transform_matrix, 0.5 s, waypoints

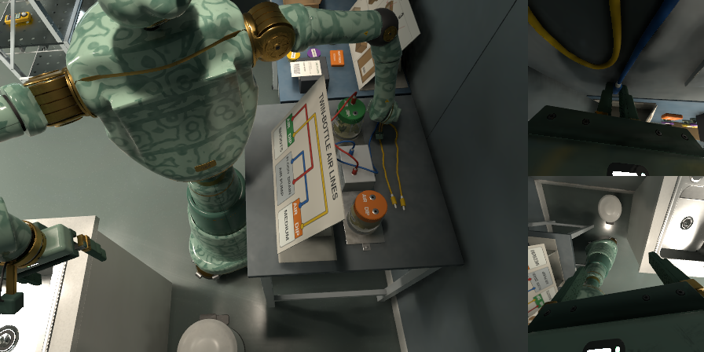R 372 -294 1321, 0 0 -100, 0 -100 0, 110. L 24 687 876, -44 48 -76, -73 -68 0, 13. Base. Camera 657 16 1959, -45 13 -89, 36 93 -5
right matrix: 1.000 0.000 -0.001 0.372 0.000 -1.000 0.001 -0.294 -0.001 -0.001 -1.000 1.321; gripper: 0.110
left matrix: 0.520 -0.733 -0.438 0.024 -0.558 -0.680 0.476 0.687 -0.647 -0.003 -0.762 0.876; gripper: 0.013
base: 0.000 0.000 0.000

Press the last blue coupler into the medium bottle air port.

right matrix: 1.000 0.000 -0.001 0.372 0.000 -1.000 0.000 -0.294 -0.001 0.000 -1.000 1.321
left matrix: 0.533 -0.754 -0.383 0.032 -0.606 -0.657 0.448 0.683 -0.590 -0.007 -0.808 0.923; gripper: 0.000
